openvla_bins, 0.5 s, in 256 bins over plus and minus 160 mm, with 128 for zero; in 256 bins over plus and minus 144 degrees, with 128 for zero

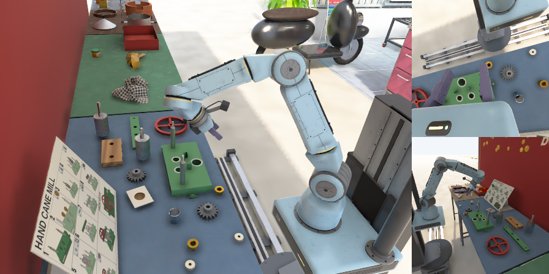R 40 -5 1062, 63 57 52, 15 57 -81, 52. Base. Camera 1650, 5 -82 -57

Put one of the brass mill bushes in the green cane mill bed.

112 187 110 127 156 153 184 128 128 128
